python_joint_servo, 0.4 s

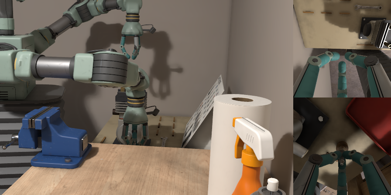R joints 94 32 -106 105 -117 89 -39, 478 -134 61, 0 0 -100, -8 -100 0, 4, tips 0 -10 145, 8 5 146, -10 5 145. L joints 129 36 -111 86 -100 118 -68, 507 235 350, 1 1 -100, 29 -96 -1, 14, tips 0 15 146, 13 -8 146, -13 -8 146. Torso joints 295. Base. Camera 314 -1334 494, 16 97 -21, 99 -16 3
right.servo_j([1.634, 0.551, -1.858, 1.835, -2.049, 1.557, -0.674])
right.gripper.move(0.004)
right.move_thumb(0.000, -0.010, 0.145)
right.move_index(0.008, 0.005, 0.146)
right.move_middle(-0.010, 0.005, 0.145)
left.servo_j([2.249, 0.634, -1.938, 1.503, -1.752, 2.058, -1.179])
left.gripper.move(0.014)
left.move_thumb(0.000, 0.015, 0.146)
left.move_index(0.013, -0.008, 0.146)
left.move_middle(-0.013, -0.008, 0.146)
torso.move(0.295)
base.move(0.000, 0.000, 0.000)

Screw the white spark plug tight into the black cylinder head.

right.servo_j([1.691, 0.556, -1.842, 1.847, -2.008, 1.600, -0.705])
right.gripper.move(0.007)
right.move_thumb(0.000, 0.007, 0.135)
right.move_index(-0.013, -0.007, 0.131)
right.move_middle(0.011, -0.006, 0.130)
left.gripper.move(0.015)
left.move_thumb(0.000, 0.016, 0.147)
left.move_index(0.014, -0.008, 0.146)
left.move_middle(-0.013, -0.007, 0.146)
